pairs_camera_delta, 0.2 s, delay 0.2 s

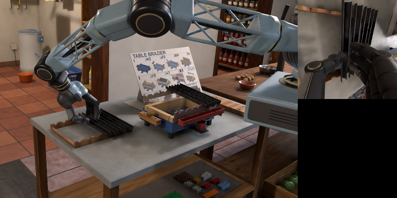R -246 70 1360, 38 67 64, 65 -69 33, 9, tips 0 -17 176, 30 15 179, 0 15 178, -30 15 178. Base. Camera 599, 5 -94 -33

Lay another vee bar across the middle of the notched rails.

position x=-1 y=+17 z=+7 grip=+1 thumb thumb_x=+0 thumb_y=+0 thumb_z=+0 index index_x=+0 index_y=+1 index_z=+0 middle middle_x=+0 middle_y=+0 middle_z=+0 ring ring_x=+0 ring_y=+0 ring_z=+0 | base forward=+0 left=+0 turn_left=+0.0
